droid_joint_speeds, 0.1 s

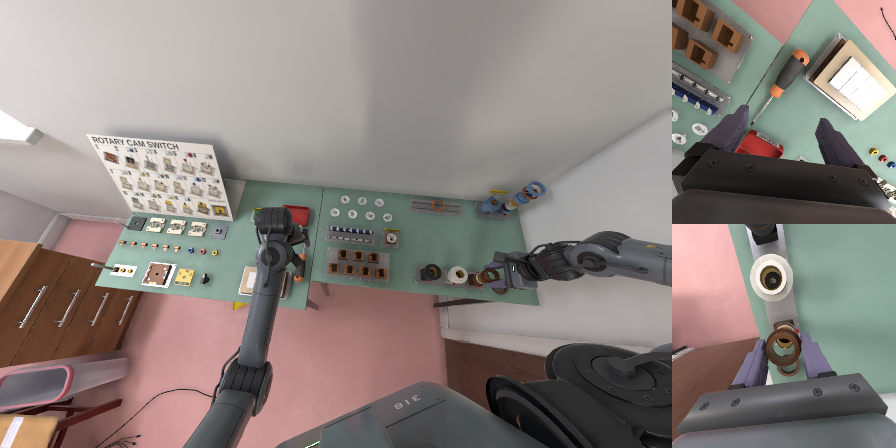R joints 32 110 -89 119 -29 -1 -149, 166 -524 104, 6 12 -99, 89 -45 0, 46. L joints 15 -4 -29 96 11 -111 19, 461 46 126, 0 0 -100, 0 100 0, 94. Torso joints 592. Base. Camera 215 -19 821, 37 -13 -92, -33 -94 0

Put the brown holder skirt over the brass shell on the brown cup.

[-0.04, -0.14, -0.05, -0.09, 0.08, -0.06, 0.00, 0.62, 0.00, 0.00, 0.00, 0.00, 0.00, 0.00, 0.00, 0.00, 0.000, 0.000, 0.000, 0.00]
